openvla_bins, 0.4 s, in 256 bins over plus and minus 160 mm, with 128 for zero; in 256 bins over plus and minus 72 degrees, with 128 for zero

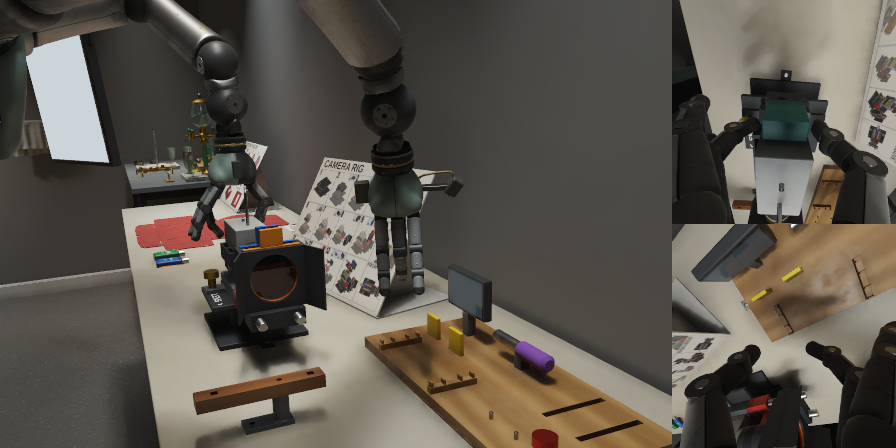R 99 55 926, 12 91 40, -8 41 -91, 49, tips 0 -35 145, 23 99 132, 0 31 146, -23 103 129. L -191 7 1185, 5 98 19, 94 -11 33, 56, tips 0 39 144, 23 -83 143, 0 -34 146, -23 -82 143. Base. Camera 406, -5 -98 -21

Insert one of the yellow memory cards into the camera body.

161 163 175 112 98 102 98 128 128 128 128 129 127 128 128 128 128 128 128 124 109 129 127 127 127 164 128 132 128 128 120 122 128 123 128 128 119 121 128 128 128
